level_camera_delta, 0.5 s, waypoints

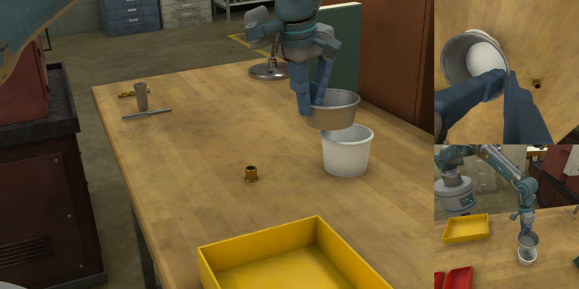R 147 340 877, 12 99 9, -91 14 -39, 5. Camera 491, -3 42 91, 100 7 0

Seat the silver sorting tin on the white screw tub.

R539515508501498499496
